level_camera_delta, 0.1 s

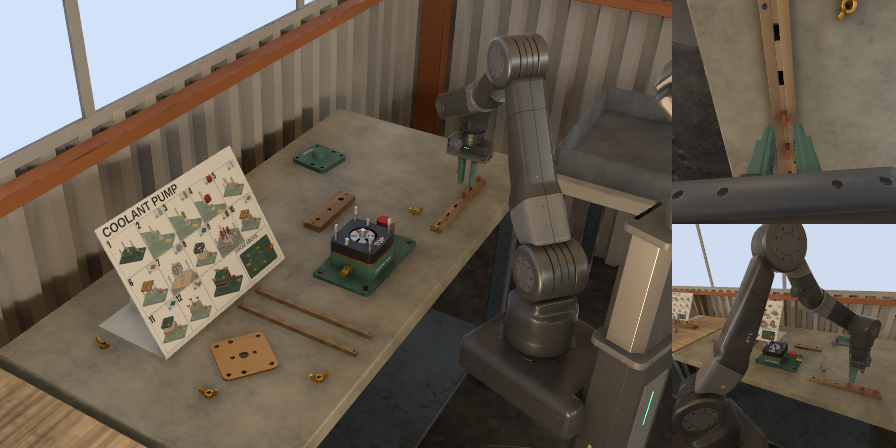R 359 1100 1879, 0 100 0, -85 0 52, 19. Base. Camera 1169, 1 55 83, 100 -1 0

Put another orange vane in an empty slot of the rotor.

R498515499 B500500500
